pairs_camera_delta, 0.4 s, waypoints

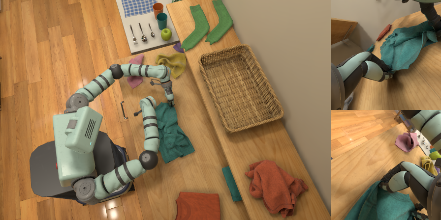R -109 5 1416, 10 59 80, -27 -76 59, 0, tips 13 32 104, 16 44 106, 5 43 105. L 31 -37 1428, 13 59 80, -36 -72 59, 0, tips 13 -32 105, 19 -44 106, 4 -44 105. Base. Camera 2130, -4 -38 -93

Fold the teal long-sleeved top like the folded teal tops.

R: position x=-1 y=-5 z=-2 grip=+35 thumb thumb_x=-1 thumb_y=-17 thumb_z=+1 index index_x=+1 index_y=+19 index_z=+0 middle middle_x=+0 middle_y=+20 middle_z=+0 | L: position x=-1 y=-5 z=-1 grip=+35 thumb thumb_x=+0 thumb_y=+17 thumb_z=+0 index index_x=-2 index_y=-19 index_z=-1 middle middle_x=+0 middle_y=-19 middle_z=+0 | base forward=+0 left=+0 turn_left=+0.0
